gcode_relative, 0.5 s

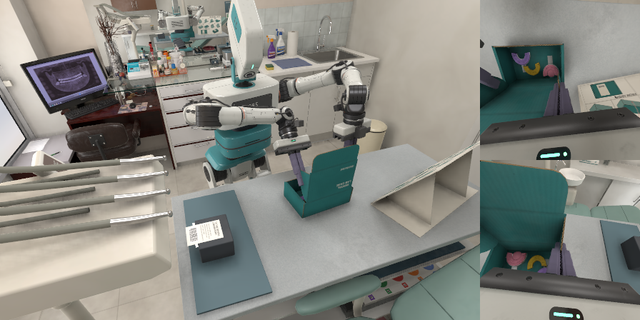R 538 -24 140, 72 -15 -68, -21 -98 0, 2. L 567 160 170, 12 0 -99, 1 100 0, 2. Base. Camera 1064 -528 742, -73 36 -58, 47 88 -4

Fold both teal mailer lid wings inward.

T1 G91 G1 X16.3 Y-2.7 Z-25.7 A-2.3 B-22.8 C0.4 S0.1
T2 G91 G1 X4.6 Y0.9 Z-24.3 A-2.1 B-22.6 C1.1 S0.3
